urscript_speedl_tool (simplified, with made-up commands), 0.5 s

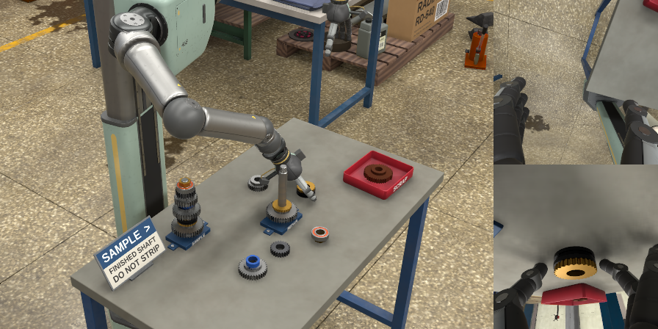R 179 1209 1674, 51 84 20, -34 -1 94, 71, tips 0 -49 145, 23 98 133, 0 40 147, -23 102 129. L 300 943 2132, 0 100 0, -43 0 -91, 126, tips 0 76 145, 23 -74 147, 0 -74 147, -23 -74 147. Base. Camera 2048, 0 56 83, 100 0 0

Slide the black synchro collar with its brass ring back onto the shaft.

right: speedl(in_tool([0.000, 0.000, 0.000, 0.00, 0.00, 0.00]), a=5)
right: rq_move(140)
right: set_thumb([0.000, 0.012, 0.000])
right: set_index([0.000, 0.000, 0.000])
right: set_middle([0.000, -0.014, 0.000])
right: set_ring([0.000, 0.000, 0.000])
left: speedl(in_tool([0.000, 0.000, 0.000, 0.00, 0.00, 0.00]), a=5)
left: rq_move(0)
left: set_thumb([0.000, 0.000, 0.000])
left: set_index([0.000, 0.000, 0.000])
left: set_middle([0.000, 0.000, 0.000])
left: set_ring([0.000, 0.000, 0.000])
set_base([0.000, 0.000, 0.000])
